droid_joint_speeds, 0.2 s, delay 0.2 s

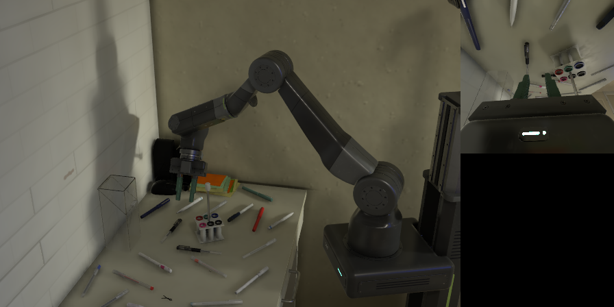R joints 34 55 62 31 72 63, 580 -280 104, 20 46 -87, -94 33 -4, 32. Torso joints 416. Base. Camera 630 1256 977, -12 -90 -43, -99 13 -1

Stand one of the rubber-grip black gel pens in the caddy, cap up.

[0.09, 0.20, -0.15, 0.28, 0.08, 0.01, 0.71, 0.000, 0.000, 0.000, 0.00]
